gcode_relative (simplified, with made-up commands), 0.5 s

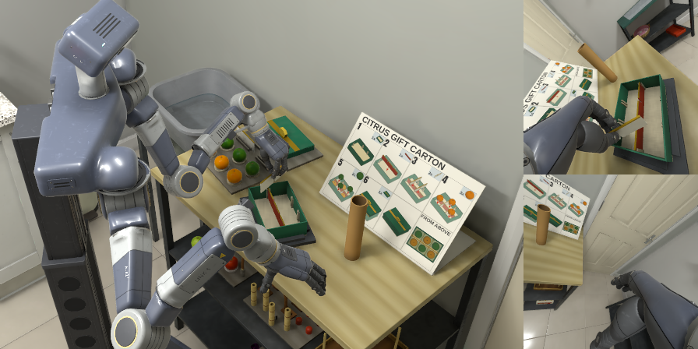R 422 -408 1241, 0 0 -100, 100 0 0, 96, tips 15 -12 123, 21 106 124, 4 106 125, -13 107 122, -28 104 102. L 492 210 1030, 5 2 -100, -68 73 -3, 0, tips 15 -40 125, 24 -53 126, 6 -54 125, -10 -43 56, -22 -42 51. Base. Camera 215 -1300 2335, 12 75 -65, 99 -15 0

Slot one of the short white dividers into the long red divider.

T2 G91 G1 X0.5 Y-62.0 Z-1.2 A0.1 B-0.7 C-20.5 S0.5
